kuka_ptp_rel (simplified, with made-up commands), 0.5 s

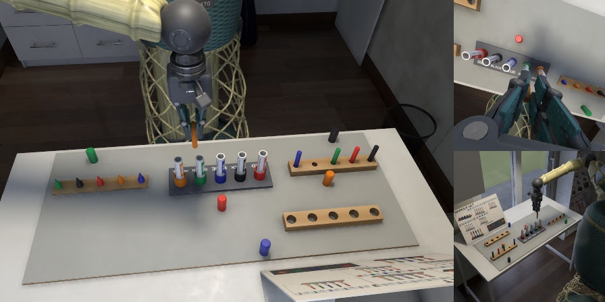R joints 119 46 64 118 106 77 -102, 639 -153 236, 0 1 -100, -20 -98 -1, 11. Torso joints 660. Camera 1170 -268 781, -61 22 -76, 32 95 2

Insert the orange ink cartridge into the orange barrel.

PTP_REL {A1 -0.32, A2 3.95, A3 -2.03, A4 1.58, A5 -2.39, A6 -0.54, A7 -2.09}
GRIP(0.0)
